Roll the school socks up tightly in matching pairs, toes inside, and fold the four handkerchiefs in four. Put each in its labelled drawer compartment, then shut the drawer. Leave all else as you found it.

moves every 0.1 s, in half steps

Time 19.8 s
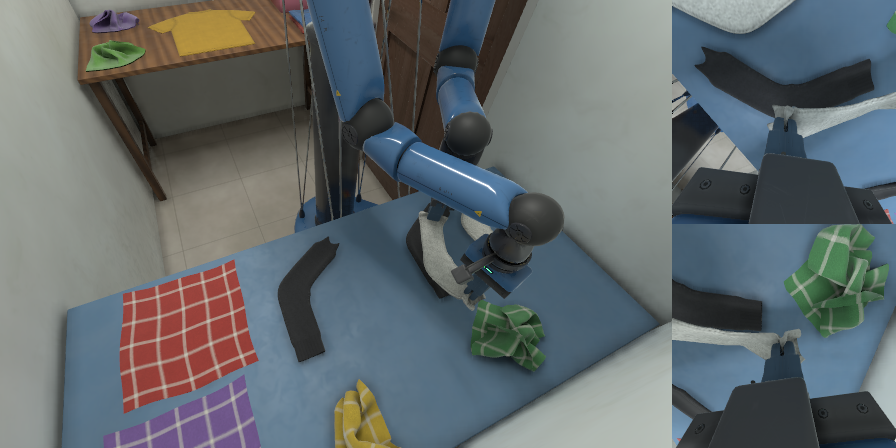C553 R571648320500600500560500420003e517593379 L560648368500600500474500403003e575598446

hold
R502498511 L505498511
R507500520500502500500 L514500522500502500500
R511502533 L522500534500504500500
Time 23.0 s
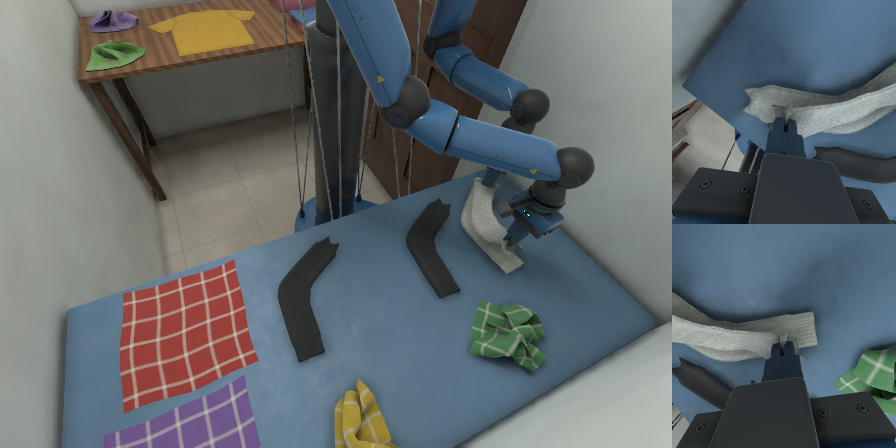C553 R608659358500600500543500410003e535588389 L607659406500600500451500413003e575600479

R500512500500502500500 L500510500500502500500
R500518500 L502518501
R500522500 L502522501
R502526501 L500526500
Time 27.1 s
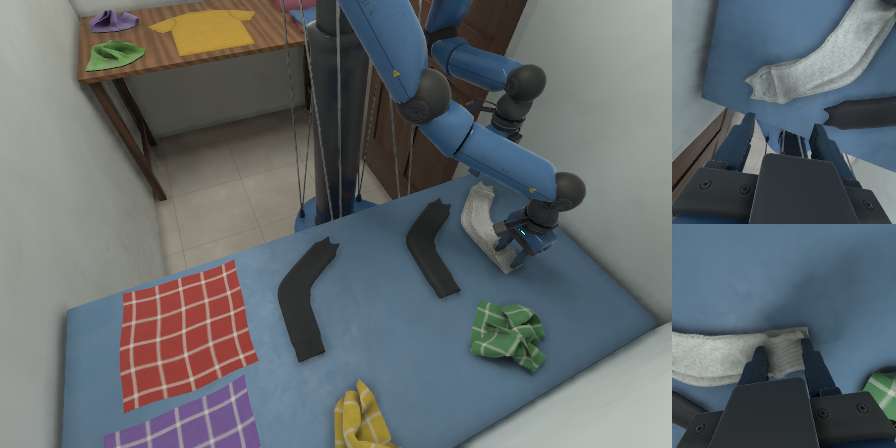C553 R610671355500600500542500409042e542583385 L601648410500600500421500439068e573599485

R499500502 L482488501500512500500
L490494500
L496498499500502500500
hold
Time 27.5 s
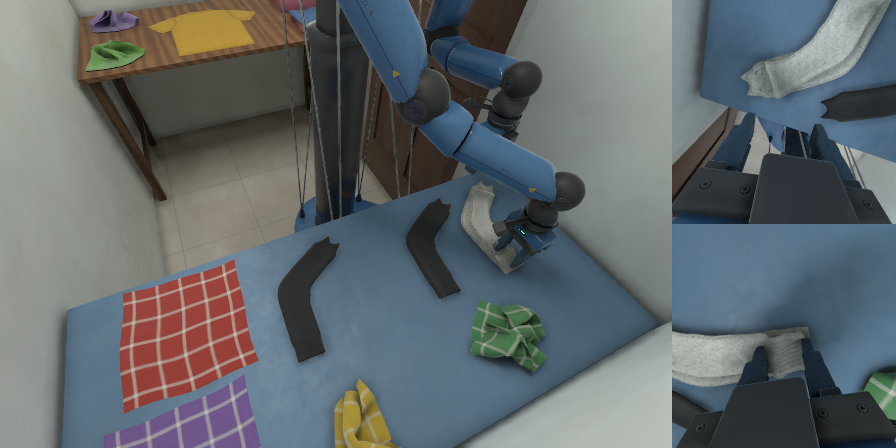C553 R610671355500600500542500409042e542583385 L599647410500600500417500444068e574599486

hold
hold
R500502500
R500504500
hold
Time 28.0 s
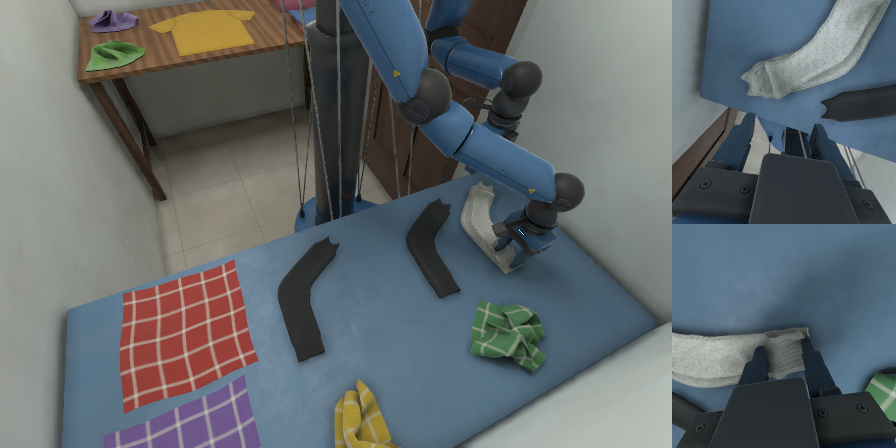C553 R610671355500600500542500409042e542582385 L599647410500600500417500444068e574599486

R500502500
hold
R500502500
R500504500
R500504500500498500492
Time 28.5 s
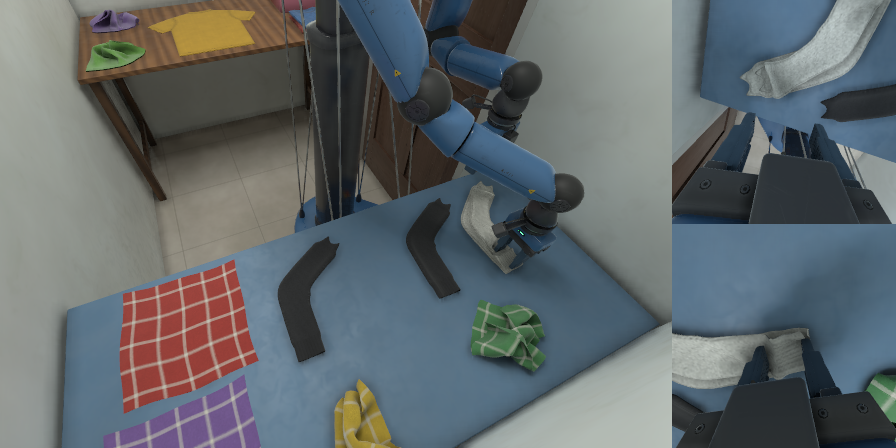C553 R610672355500600500542500409042e542582384 L599647410500600500417500444068e574599486

hold
hold
hold
R500504500500502500503
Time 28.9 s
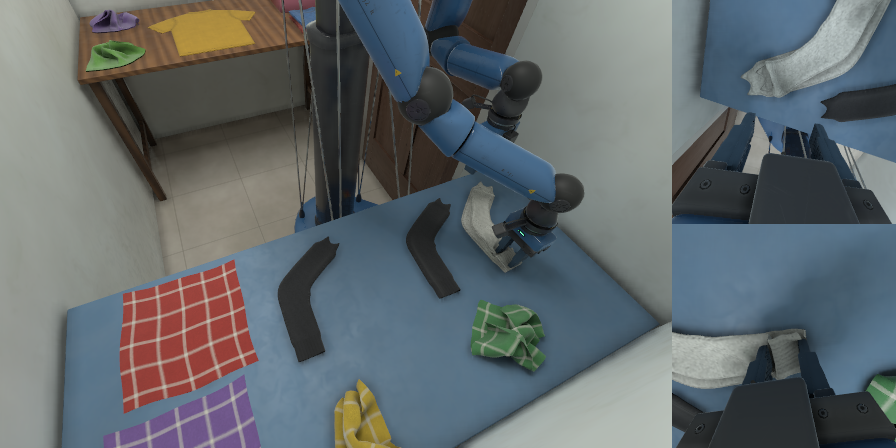C553 R610672355500600500543500410034e542582384 L599647410500600500417500444068e574599486

hold
R500504500498500499497
hold
hold
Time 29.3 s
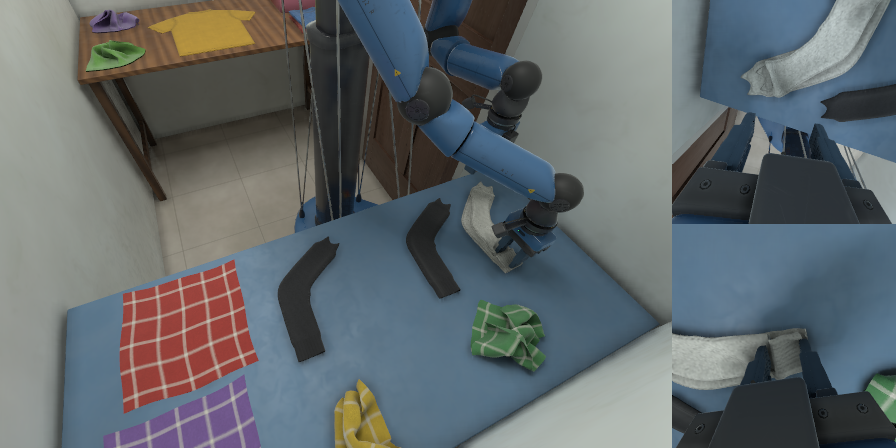C553 R610672355501600500542499409037e542582385 L599647410500600500417500444068e574599486

hold
hold
hold
R497504500500500500493
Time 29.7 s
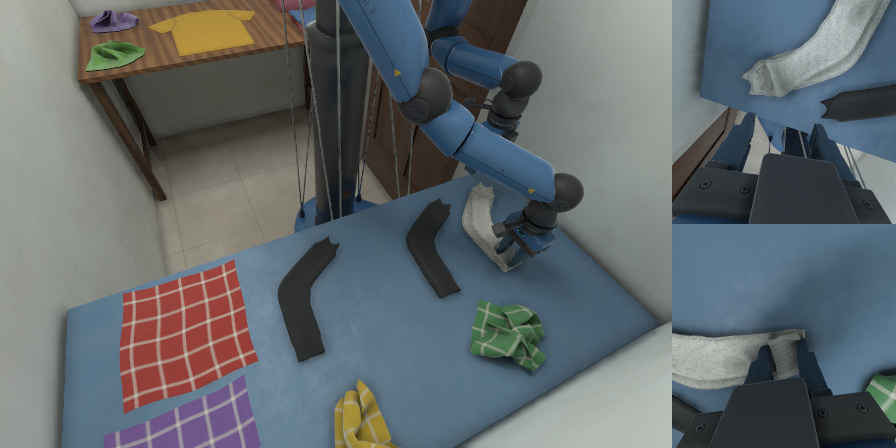C553 R610672355501600500542499409032e542582385 L599647410500600500417500444068e574599486

hold
hold
R497506500
R497506500500500500496
hold
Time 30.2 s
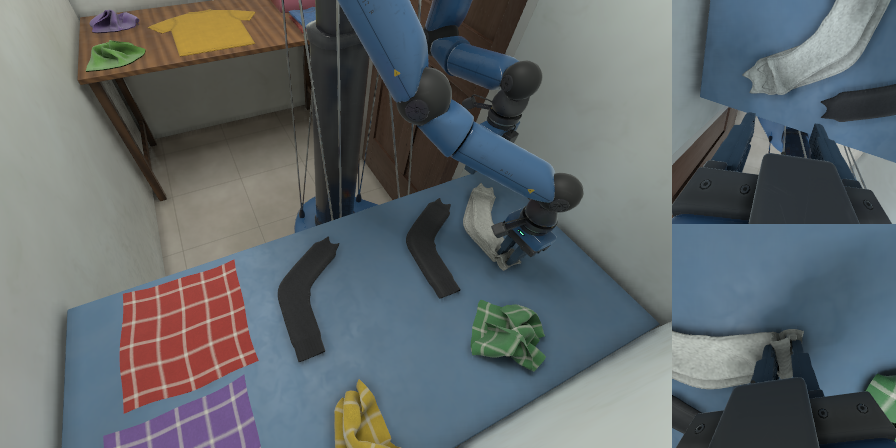C553 R610672355501600500542499409021e542582385 L599647411500600500417500444068e574599486

R498506499500500500494
hold
R497506500502500501495
hold
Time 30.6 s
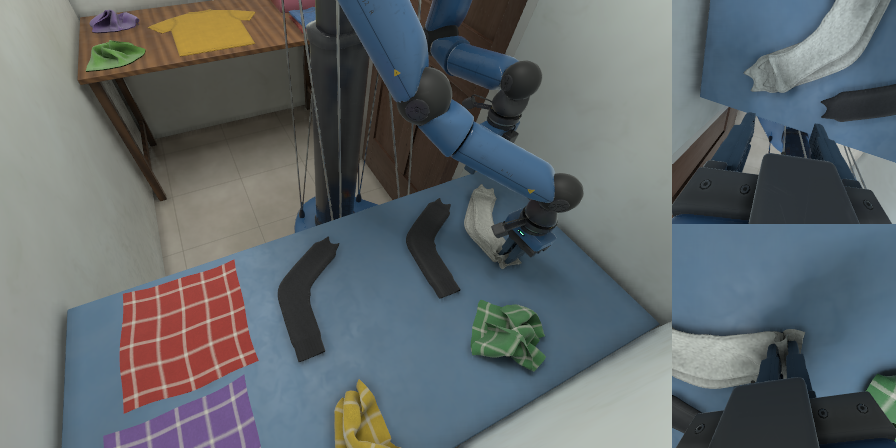C553 R610672355501600500542500409011e542582384 L598647411500600500417500444068e574599486

R498506499500500500494
R498506499499500502494
hold
R497506500500500500500
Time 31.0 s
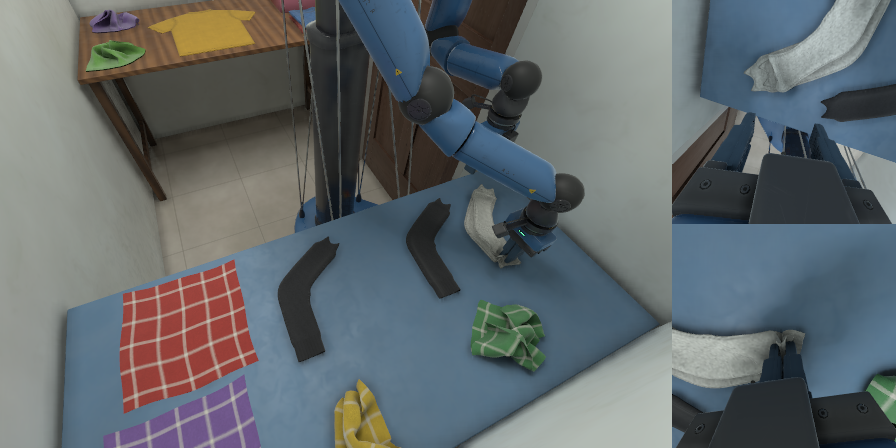C553 R610672355500600500543500410007e543582384 L598647411500600500417500444068e574599486

hold
hold
hold
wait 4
R500498500
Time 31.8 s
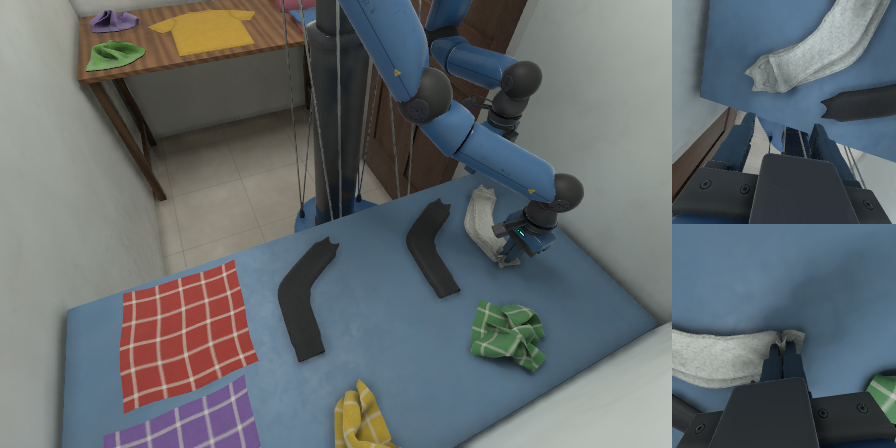C553 R610672355500600500543500410006e542582384 L599647411500600500417500444068e574599486

R500490500
R499482502500498500500
R496464505500496500500
R495448506498496499500
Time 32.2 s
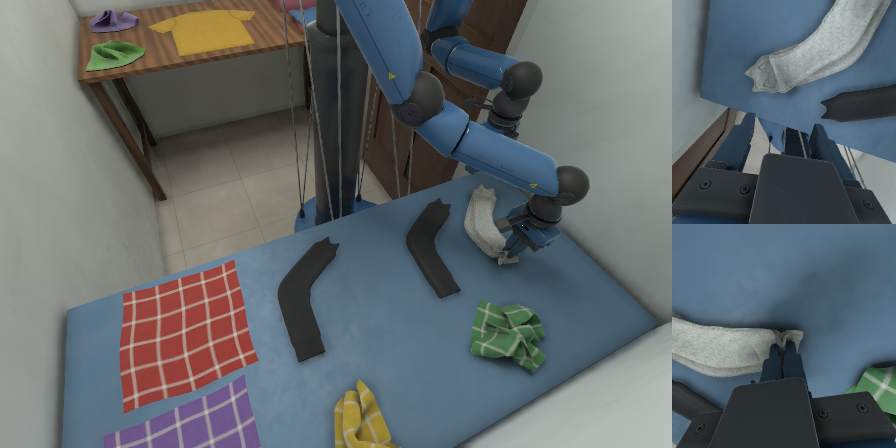C553 R610666356501600500544500410006e539584386 L599647410500600500417500444068e574599486

R495440506494490498500
R495436506489484495500 L500500500
R493436510487480491500
R490436510484478488500
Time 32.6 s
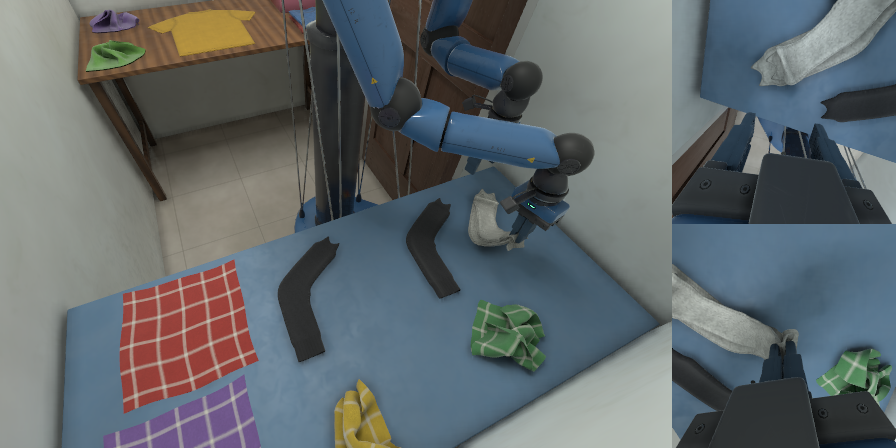C553 R609651358507599492555489417006e531590391 L599647410500600500417500444068e574599486

R489436512482476487500
R489438512484476488500
R490438507484476488500
R490436503483476485500
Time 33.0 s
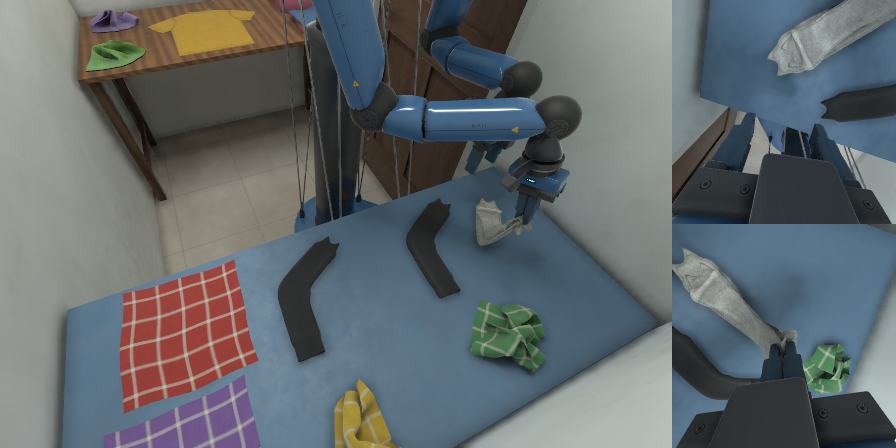C553 R606639360517597483566475429006e522595396 L599647410500600500417500444068e574599486

R491436499485478484500
R492434494487480483500
R490432490487480483500
R488432486489480482500
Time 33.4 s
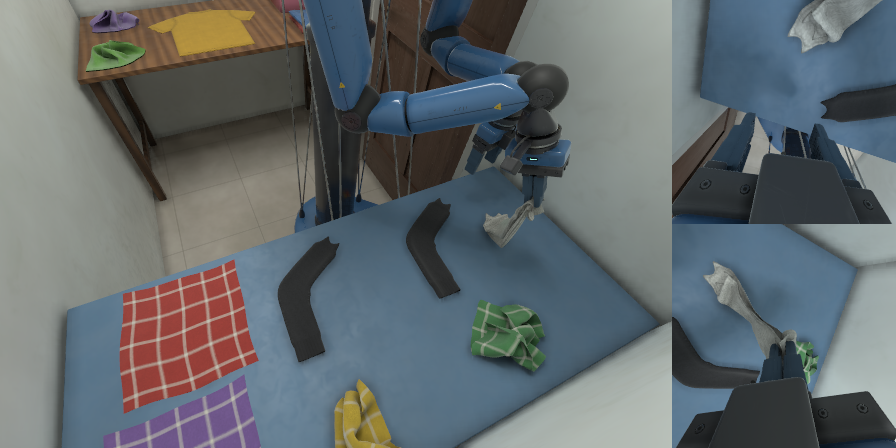C553 R604622358535591476572458445006e514598398 L599647410500600500417500444068e574599486

R486432485489480482500
R485432484487480481500
R483432483488482479500
R483432483490482480500
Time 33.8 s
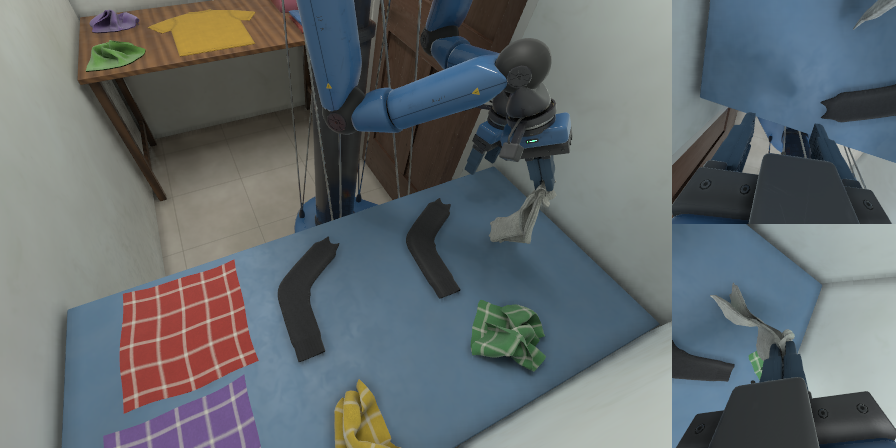C553 R600607355552582475572442461006e508599399 L599647410500600500417500444068e574599486

R484430481489480482500
R483432483489480482500
R483434483490482480500
R481434481491484481500
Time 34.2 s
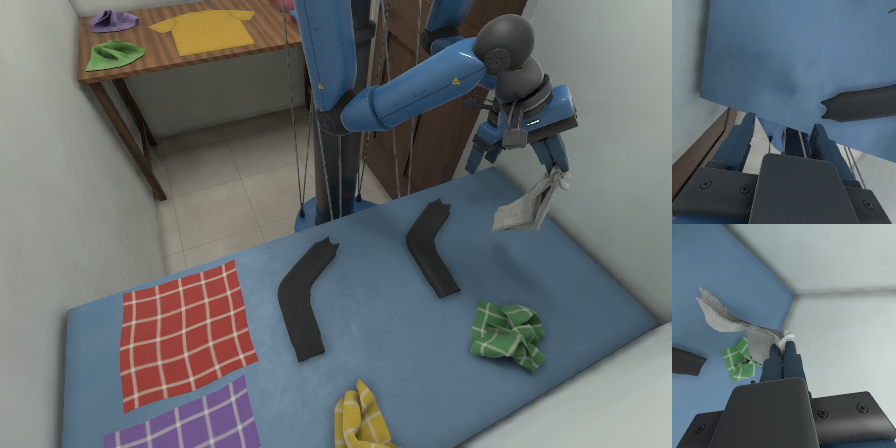C553 R596592351566571477567430476006e505599398 L599647410500600500417500444068e574599486

R481434481495484484500
R483434480496486482490
R482436477496486482500
R480436476497486483500
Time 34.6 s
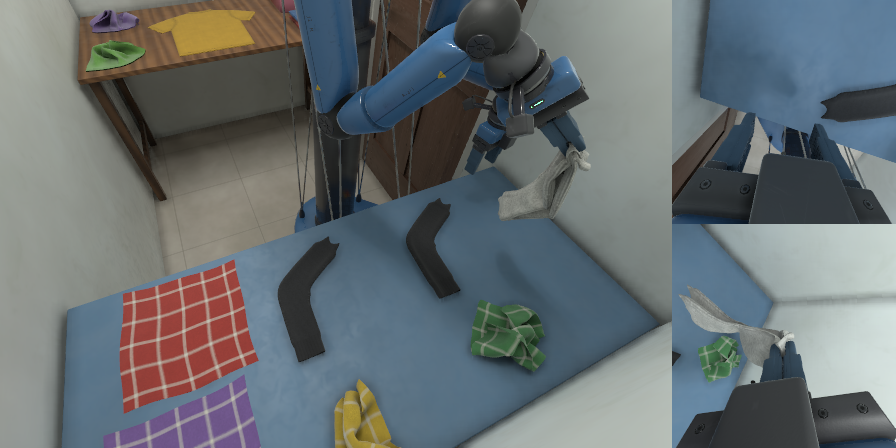C553 R592577346577561483559421486005e505599394 L599647410500600500417500444068e574599486

R482436474497486483500
R483436473497488483500
R481436471499488482500
R480438470499486482500
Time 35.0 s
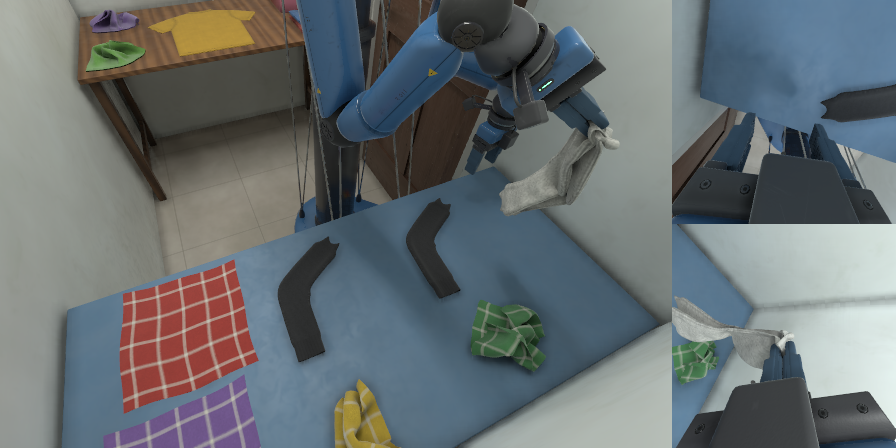C553 R587563340586550490549413492005e507597386 L599647410500600500417500444068e574599486

R480438470497486483500
R480438470497486483500
R481444471497488483500
R483450473498490486500
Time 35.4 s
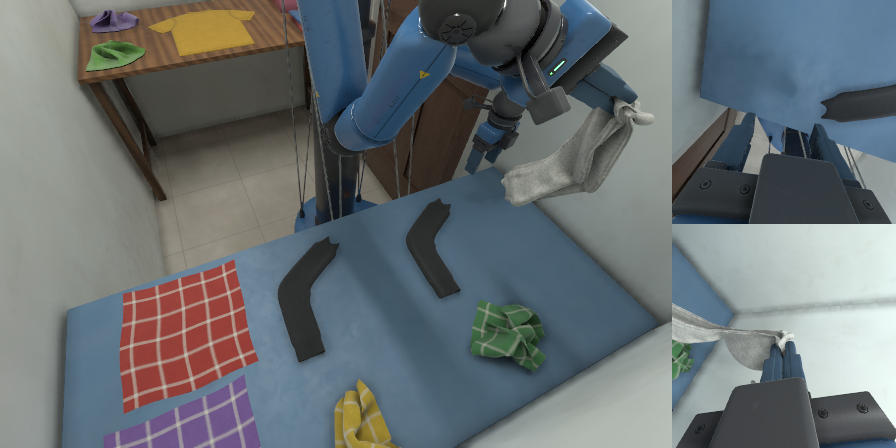C553 R583551334592540497540408498005e508594375 L599647410500600500417500444068e574599486

R486460478498492489500
R491474486499494492500
R495486494
hold
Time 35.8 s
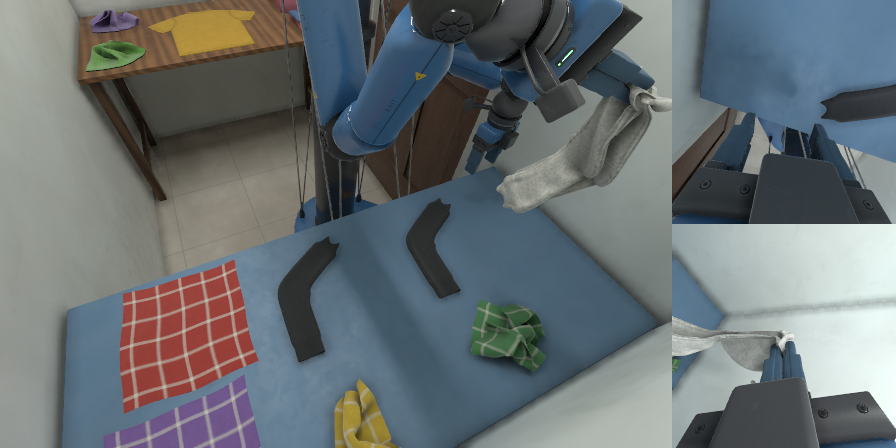C553 R581545330594534501534406500005e508591370 L599647410500600500417500444068e574599486

hold
hold
hold
hold
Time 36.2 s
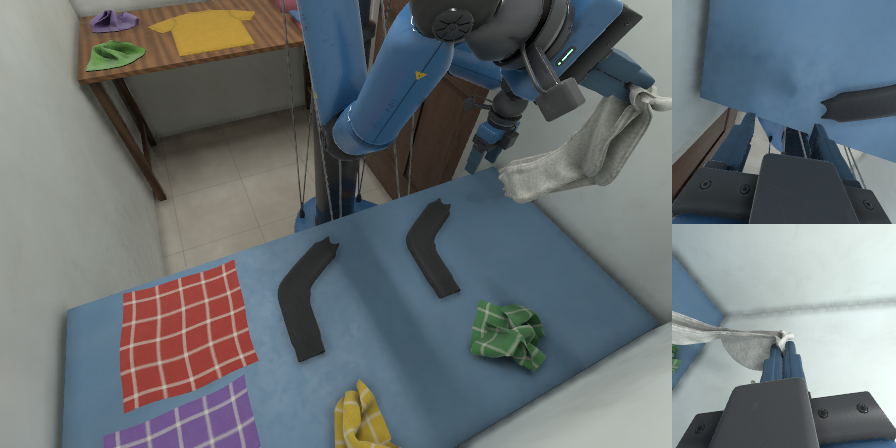C553 R581545331594535501535406500005e508591370 L599647410500600500417500444068e574599486

hold
hold
hold
hold
